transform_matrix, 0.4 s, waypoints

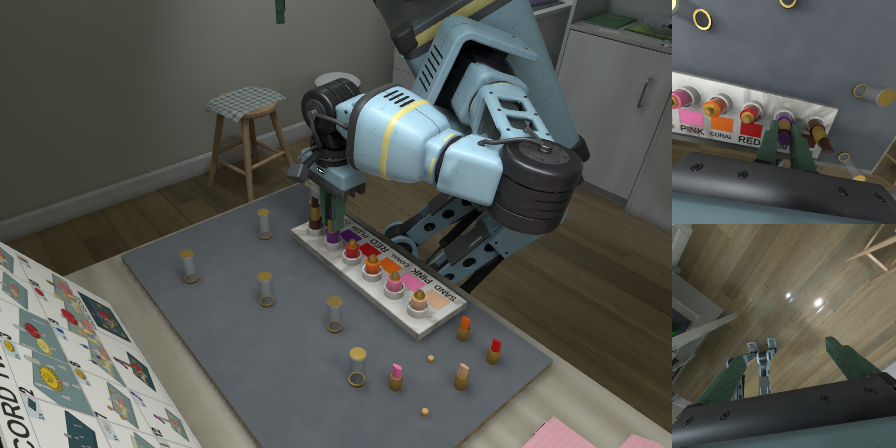R 439 -344 245, 0 0 -100, 0 -100 0, 110. L 341 387 87, -1 0 -100, 57 -82 0, 16. Base. Camera 384 1123 614, -5 -81 -59, -100 6 0
right matrix: 1.000 0.000 -0.001 0.439 0.000 -1.000 0.000 -0.344 -0.001 0.000 -1.000 0.245; gripper: 0.110
left matrix: 0.819 0.574 -0.006 0.341 0.574 -0.819 -0.002 0.387 -0.006 -0.002 -1.000 0.087; gripper: 0.016
base: 0.000 0.000 0.000

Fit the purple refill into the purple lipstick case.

right matrix: 1.000 0.000 0.000 0.438 0.000 -1.000 0.000 -0.345 0.000 0.000 -1.000 0.246
left matrix: 0.818 0.575 -0.004 0.341 0.575 -0.818 0.000 0.387 -0.003 -0.002 -1.000 0.092; gripper: 0.000
